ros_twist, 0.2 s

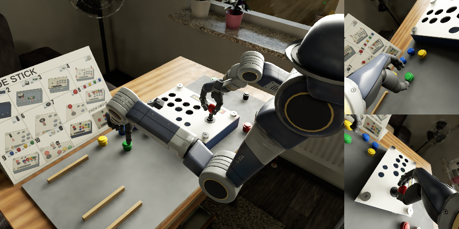R 403 -47 115, 0 0 -100, 99 -12 0, 22, tips 15 29 124, 23 63 124, 7 70 125, -10 41 57, -21 40 52. L 544 215 76, 1 0 -100, -88 47 -1, 45, tips 15 -17 124, 24 -77 125, 7 -77 125, -10 -40 66, -22 -39 59. Base. Camera -35 630 715, 53 -58 -62, -73 -68 2

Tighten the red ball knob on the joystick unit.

right_twist: {linear: {x: 0.000, y: 0.000, z: 0.000}, angular: {x: -0.03, y: -0.02, z: -1.87}}
right_gripper: {position: 0.009}
right_thumb: {thumb_x: -0.001, thumb_y: -0.014, thumb_z: 0.007}
right_index: {index_x: 0.000, index_y: 0.000, index_z: 0.000}
right_middle: {middle_x: 0.002, middle_y: 0.010, middle_z: 0.003}
right_ring: {ring_x: 0.000, ring_y: 0.006, ring_z: -0.005}
right_little: {little_x: -0.002, little_y: 0.005, little_z: -0.002}
left_twist: {linear: {x: 0.002, y: 0.002, z: -0.001}, angular: {x: 0.00, y: 0.00, z: 0.00}}
left_gripper: {position: 0.045}
left_thumb: {thumb_x: 0.000, thumb_y: 0.000, thumb_z: 0.000}
left_index: {index_x: 0.000, index_y: 0.000, index_z: 0.000}
left_middle: {middle_x: 0.000, middle_y: 0.000, middle_z: 0.000}
left_ring: {ring_x: 0.000, ring_y: 0.000, ring_z: 0.000}
left_little: {little_x: 0.000, little_y: 0.000, little_z: 0.000}
cmd_vel: {linear: {x: 0.000, y: 0.000}, angular: {z: 0.00}}
